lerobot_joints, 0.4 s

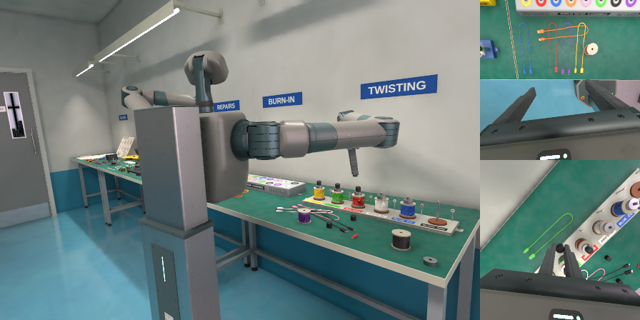R joints 88 40 -81 84 -100 100 -75, 703 -319 155, 7 -12 -99, -89 -46 0, 20. L joints -9 119 16 120 117 -81 34, 430 445 284, 0 0 -100, 0 -100 0, 128. Torso joints 662. Base. Camera -638 -723 456, 76 63 -16, 63 -77 -6
{"right_j1.pos": 88.1, "right_j2.pos": 40.3, "right_j3.pos": -80.9, "right_j4.pos": 84.1, "right_j5.pos": -100.3, "right_j6.pos": 99.5, "right_j7.pos": -74.8, "right_grip.pos": 16, "left_j1.pos": -8.6, "left_j2.pos": 118.5, "left_j3.pos": 15.8, "left_j4.pos": 120.3, "left_j5.pos": 117.4, "left_j6.pos": -80.8, "left_j7.pos": 34.3, "left_grip.pos": 100, "t1.pos": 661.7, "forward.pos": 0.0, "left.pos": 0.0, "turn_left.pos": 0.0}

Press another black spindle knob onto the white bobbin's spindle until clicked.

{"right_j1.pos": 88.1, "right_j2.pos": 39.8, "right_j3.pos": -81.1, "right_j4.pos": 83.6, "right_j5.pos": -100.5, "right_j6.pos": 99.7, "right_j7.pos": -74.9, "right_grip.pos": 0, "left_j1.pos": -8.9, "left_j2.pos": 118.4, "left_j3.pos": 15.7, "left_j4.pos": 120.0, "left_j5.pos": 117.2, "left_j6.pos": -80.7, "left_j7.pos": 34.0, "left_grip.pos": 100, "t1.pos": 661.7, "forward.pos": -47.1, "left.pos": -44.0, "turn_left.pos": -7.5}
